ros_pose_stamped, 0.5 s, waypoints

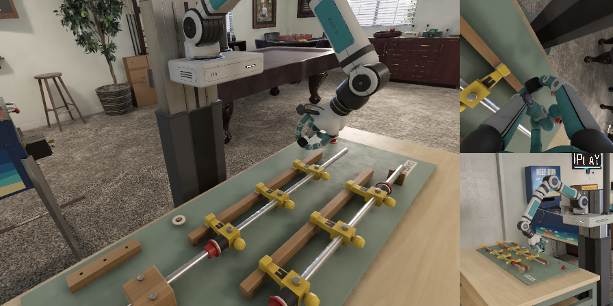R 490 39 112, -60 3 -80, -3 100 6, 39, tips 0 28 99, 20 -6 151, 16 22 109, -16 22 108, -20 -6 151. Base. Camera 865 -600 452, -67 58 -47, 67 74 -6
pose: {position: {x: 0.4900, y: 0.0392, z: 0.1117}, orientation: {x: 0.026, y: -0.949, z: -0.023, w: 0.313}}
gripper: {position: 0.0393}
thumb: {thumb_x: 0.0000, thumb_y: 0.0282, thumb_z: 0.0995}
index: {index_x: 0.0202, index_y: -0.0062, index_z: 0.1511}
middle: {middle_x: 0.0163, middle_y: 0.0223, middle_z: 0.1085}
ring: {ring_x: -0.0161, ring_y: 0.0218, ring_z: 0.1078}
little: {little_x: -0.0205, little_y: -0.0064, little_z: 0.1514}
base: {forward: 0.0000, left: 0.0000, turn_left: 0.000}

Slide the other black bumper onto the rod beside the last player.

pose: {position: {x: 0.5187, y: 0.1066, z: 0.1030}, orientation: {x: 0.020, y: -0.956, z: 0.149, w: 0.251}}
gripper: {position: 0.0390}
thumb: {thumb_x: 0.0000, thumb_y: 0.0281, thumb_z: 0.0995}
index: {index_x: 0.0111, index_y: -0.0054, index_z: 0.1476}
middle: {middle_x: 0.0162, middle_y: 0.0225, middle_z: 0.1089}
ring: {ring_x: -0.0161, ring_y: 0.0219, ring_z: 0.1078}
little: {little_x: -0.0121, little_y: -0.0059, little_z: 0.1484}
base: {forward: 0.0000, left: 0.0001, turn_left: 0.000}
